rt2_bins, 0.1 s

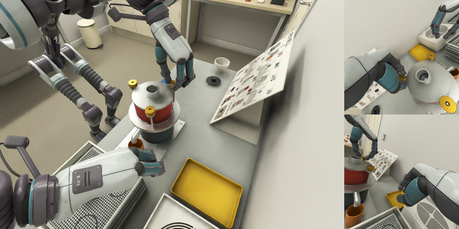R 857 -357 180, 15 46 -87, 69 58 43, 15, tips 21 40 153, 30 76 154, 6 75 154. L 784 -96 219, 1 0 -100, -99 16 -1, 17, tips 21 -38 153, 34 -75 154, 9 -76 154. Base. Camera 978 -442 540, -31 55 -77, 86 50 1

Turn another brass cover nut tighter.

0 128 128 128 128 128 128 223 128 128 128 128 128 128 128 128 128 128 128 128 128 127 112 252 128 125 127 127 129 128 128 130 128 128 128 128
